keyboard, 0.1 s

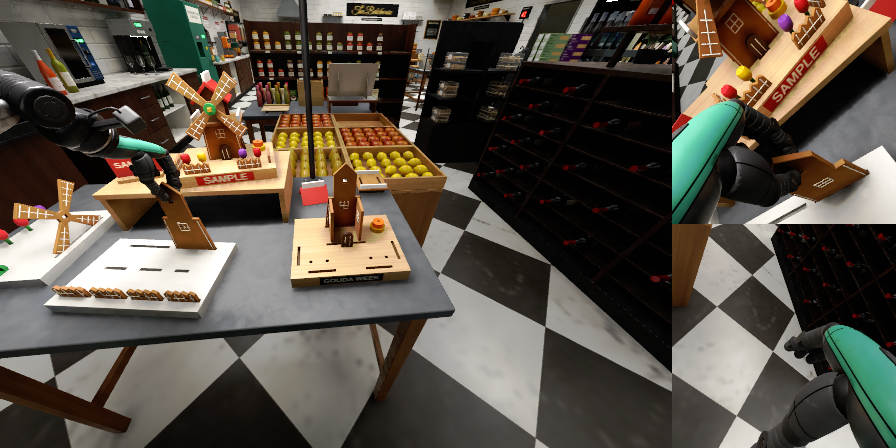R 470 157 152, 0 100 1, 56 -1 83, 96, tips 15 -12 123, 21 106 124, 4 106 125, -13 107 122, -28 104 102. L -361 257 419, 1 100 0, -5 0 -100, 10, tips 15 -35 125, 23 -60 126, 7 -60 126, -10 -40 66, -22 -40 59. Base. Head -4 30. Camera 451, 1 63 78, 100 -1 0

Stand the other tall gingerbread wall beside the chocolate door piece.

L> x10 thumb 0 -2 0 index 0 2 0 middle 0 2 0
